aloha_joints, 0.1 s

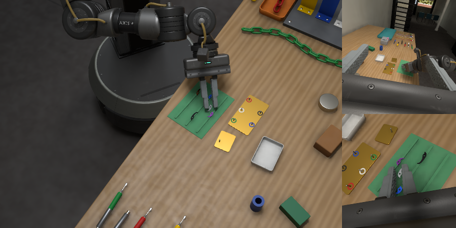R joints 51 4 -59 81 -12 -88 -100, 688 -39 908, 72 -18 -67, -24 -97 0, 13. L joints 39 71 -29 130 -22 -4 -98, 531 251 1187, 67 -74 -7, -74 -67 -7, 110. Torso joints 741. Camera 1213 -352 1869, -48 18 -86, 38 93 -1
[0.674, 1.243, -0.500, 2.270, -0.381, -0.067, -1.703, 1.00, 0.890, 0.075, -1.031, 1.422, -0.211, -1.543, -1.746, 0.11, 0.741]

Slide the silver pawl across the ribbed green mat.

[0.675, 1.242, -0.501, 2.269, -0.382, -0.067, -1.703, 1.00, 0.890, 0.075, -1.036, 1.415, -0.209, -1.536, -1.743, 0.11, 0.741]
